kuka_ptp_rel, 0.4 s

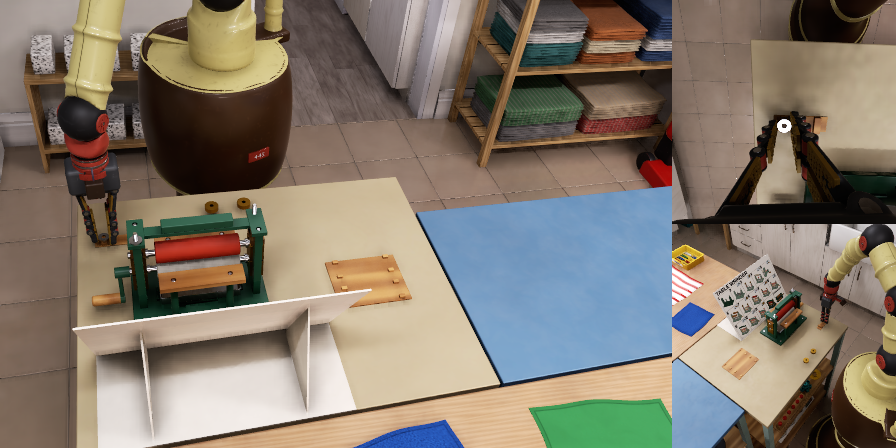R joints 59 19 39 93 -1 29 -39, 302 -447 30, -1 0 -100, 33 95 0, 20. Torso joints 288. Base. Camera 1307 -782 1017, -53 51 -68, 62 78 11

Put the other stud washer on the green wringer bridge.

PTP_REL {A1 -4.02, A2 -5.75, A3 -2.76, A4 2.60, A5 0.25, A6 6.05, A7 4.03}
GRIP(12.5)
